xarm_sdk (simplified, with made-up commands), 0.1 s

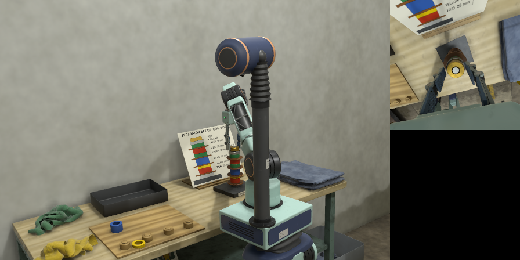R 539 -376 1110, 0 0 -100, -16 -99 0, 59. Base. Camera -942 1148 1674, 74 -63 -22, -66 -75 -5
arm.set_servo_cartesian([539.0, -375.7, 1110.2, 179.9, 0.1, -9.1])
arm.set_gripper_position(361)
base.move(0.0, 0.0, 0.0)

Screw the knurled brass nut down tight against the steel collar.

arm.set_servo_cartesian([539.0, -375.9, 1110.0, 180.0, 0.3, 18.6])
base.move(0.0, 0.2, 0.0)
